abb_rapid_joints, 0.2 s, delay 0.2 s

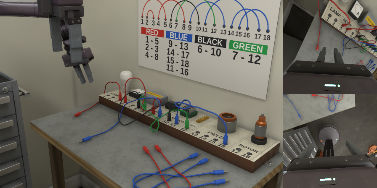R joints 163 25 -114 127 -54 57 -163, 303 -52 378, 0 0 -100, 0 -100 0, 110. L joints 91 75 -95 89 -69 3 -38, 530 430 149, 27 -12 -95, 57 -78 26, 26. Torso joints 737. Base. Camera 106 -675 512, 49 80 -34, 85 -52 0
T_ROB_R: MoveAbsJ [162.6,25.3,-113.7,126.9,-54.3,57.3,-163.3], vmax, fine, tool0;
T_ROB_R: g_MoveTo 110.0;
T_ROB_L: MoveAbsJ [91.4,74.9,-94.7,89.3,-69.3,3.1,-37.5], vmax, fine, tool0;
T_ROB_L: g_MoveTo 26.3;
Set_torso [736.6];
Set_base [0.0,0.0,0.0];

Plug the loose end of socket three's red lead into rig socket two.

T_ROB_R: MoveAbsJ [162.9,25.4,-113.8,126.9,-54.2,57.6,-163.3], vmax, fine, tool0;
T_ROB_L: MoveAbsJ [93.8,52.5,-116.6,53.4,-82.8,33.7,-40.9], vmax, fine, tool0;
